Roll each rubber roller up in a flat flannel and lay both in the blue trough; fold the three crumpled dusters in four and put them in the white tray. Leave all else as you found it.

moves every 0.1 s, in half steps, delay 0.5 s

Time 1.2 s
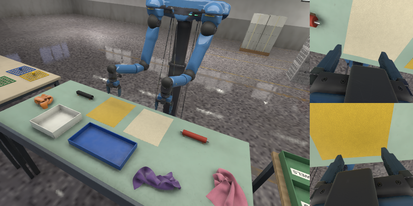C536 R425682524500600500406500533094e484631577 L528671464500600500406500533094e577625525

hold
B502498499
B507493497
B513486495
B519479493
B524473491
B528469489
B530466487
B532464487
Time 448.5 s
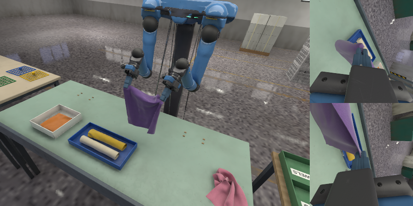C536 R465618446477569431466428439002e491633541 L519618420456569443426436479003e581633498

R503500501 L504502501511478515500
R503500501502500499500 L504502501511480513500
R501500502 L503500501511482513500
R501502502503500501500 L503500501511482513500
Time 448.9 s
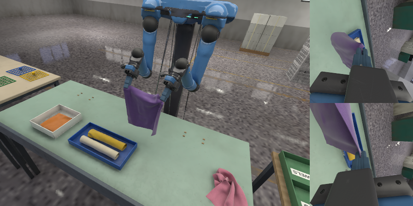C536 R465618446477570432467429438002e491633541 L519618420458570443439431461003e581633498

L503502501510484511500
R501500502 L501502502508486510500
L501500502507488508500
R501500502 L503500501506490506500
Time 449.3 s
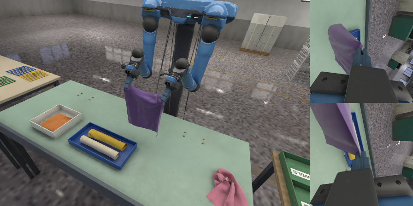C536 R465618446477571433467430437002e491633541 L520619420459571443456429444003e581633498

R501500502502498499500 L500500500504494505500
L500500500
R500500500500500500500
hold
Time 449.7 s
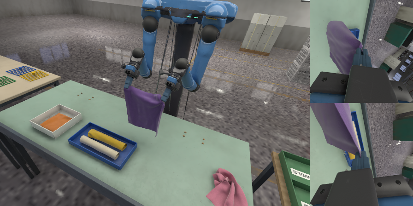C536 R465619446476571434467430436002e491633541 L520619421459571443468430436003e581633498

L500498500
hold
hold
hold
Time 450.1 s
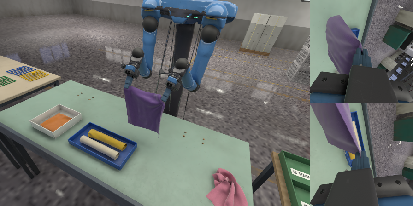C536 R465619447477572434467431436002e491633541 L521619421459571443474431432003e581633498

hold
hold
hold
hold
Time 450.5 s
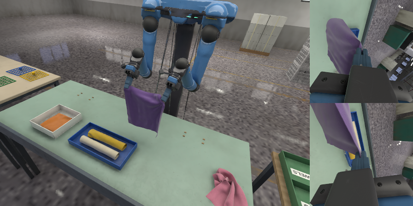C536 R465619447477572434467431436002e491633541 L521619421459571443474431433003e581633498

hold
hold
hold
hold
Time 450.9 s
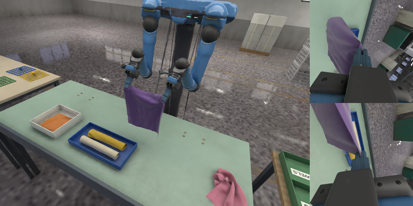C536 R465619447477572434467431436002e491633541 L520619421459571443474431433003e581633498

hold
hold
R506504513503500501500 L510506511503500501500
R512510525504500501500 L518512524
R517514534504502501500 L525514532505502503500
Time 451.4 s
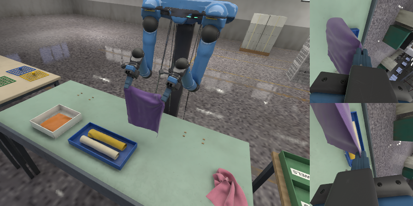C536 R465619447477572434467431436002e491633541 L520619421459571443474431433003e581633498

R519516540504502501500 L528514535508502504500
R520518542506500500500 L529516537507502502500
R519518540506500500500 L527518538507502502500
R516520537506500500500 L524518534507502502500
R515518533506500498500 L521518531506502500500
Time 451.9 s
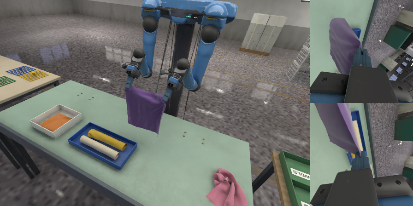C536 R466620449476573435468431435002e491633543 L522620423459572444474432432003e583633501

R514518529506500498500 L516518529
R513518527506500498500 L513518527504500499500
R512516525506500498500 L512516525505500496500
R512516525505500496500 L512518525505500496500
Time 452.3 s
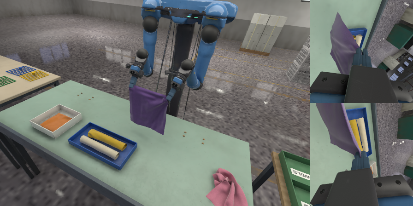C536 R471624459475575439467434432002e493634552 L529625432456574449474435428003e590634509

R510516524505500496500 L510518524506500498500
R509516520 L509514520506500498500
R507514516504500499500 L507512516
R507510515 L506510513504500499500
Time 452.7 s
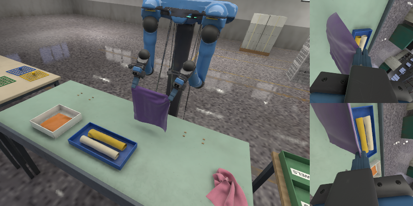C536 R474628465476578442466437430002e494634560 L532628438456575451474437427003e595634516

L504506507
R501502502
hold
hold
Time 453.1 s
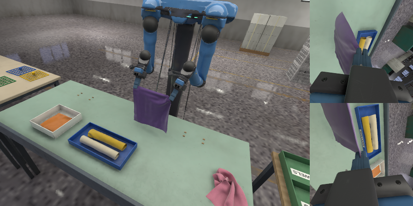C536 R476632471478580444465440428002e495634566 L535632443458578455472441424003e599634520

hold
hold
hold
hold
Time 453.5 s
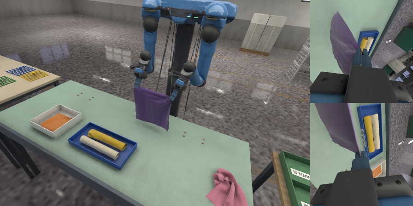C536 R477633472478581445465441427002e495634568 L536633445458579456472442424003e600633522

hold
hold
hold
L500500500
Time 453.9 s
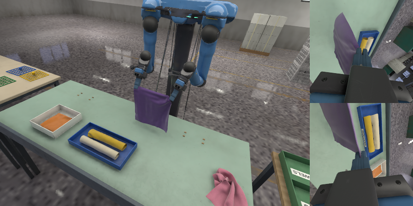C536 R477633472478581445465441427002e495634568 L536633444458579456472442424003e600633522

hold
hold
hold
hold
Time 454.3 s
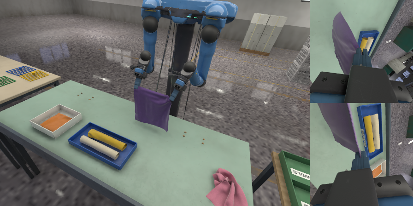C536 R477633472478581445465441427002e495634568 L536633444458579456472442424003e600633522

hold
hold
hold
hold
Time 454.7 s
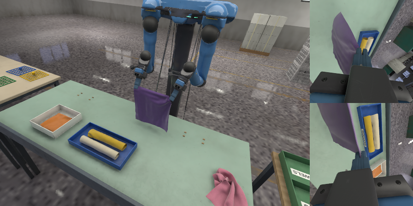C536 R477633472478581445465441427002e495634568 L535633444458579456472442424003e600633522

hold
hold
hold
hold
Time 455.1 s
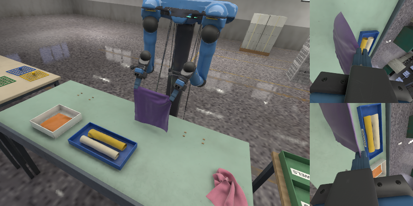C536 R477633472478581445465441427002e495634568 L535633444458579456472442424003e600633522

R499506496502500499500 L499506498
R498514494 L498514494
R498520492 L497518490
R495522491502500499500 L495520491502500499500
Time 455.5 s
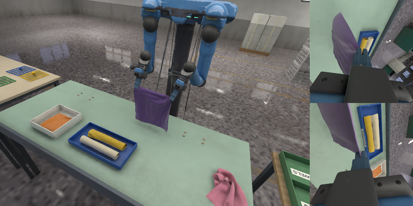C536 R477633472478581445465441427002e495634568 L535633444458579456472442424003e600633522

R494520489 L494522489
R494520487 L494520487
R493520485502500499500 L493518485502500499500
R492518482 L493518484
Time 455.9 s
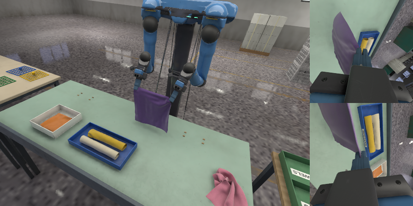C536 R477635471478581446465442427002e495634568 L535635444458579456472442424003e600633522

R491516478502500499500 L491516480502500499500
R491516478 L488516477
R488514477501498497500 L488516475501500497500
R488514475503498497500 L489516474503500497500
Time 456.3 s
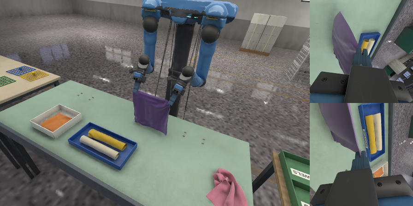C536 R475640468478582447464443426002e495634568 L534640441458580457471443423003e600633522

R487516473 L489514474
R487516473 L488516475502500499500
R488516475502500499500 L488518475
R488518475 L487518473502500499500
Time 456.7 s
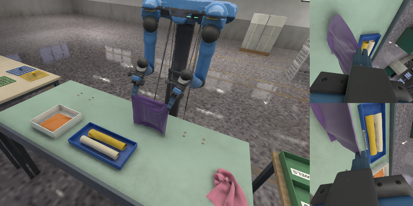C536 R474644464479583448464444426002e495634564 L532643437459581458471444422003e598634519

R487520473502500499500 L487518473
R486520471 L486520471502500499500
R486520469502500499500 L486522469
R486522469 L486522469502500499500
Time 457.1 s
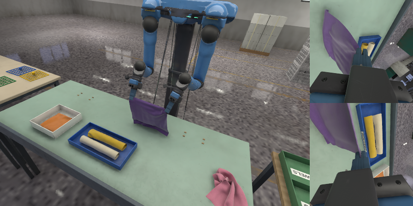C536 R470648457480584449464445424002e494634558 L529648430460582459470446421003e594634514

R486522469502500499500 L488522468
R486520469 L486520469502500499500
R486520471502500499500 L486520471
R487520473 L486520471502500499500
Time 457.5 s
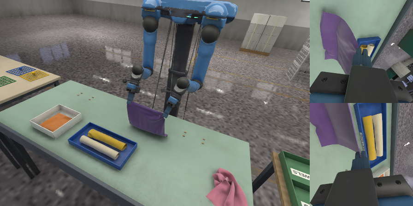C536 R467652451481585450464447424002e493634553 L526652424460583460470447421003e591634509

R487518473502500499500 L489520472
R488518475 L489518474
R490516476 L488516477502500499500
R491514480502500499500 L489514480
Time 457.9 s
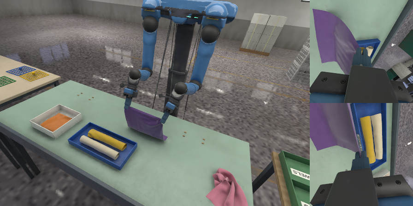C536 R464657445481585451463448423002e492634547 L523657417461584462469449420003e587634504

R492512482 L493512484
R493510485 L493508485
R496504493 L498504492
hold
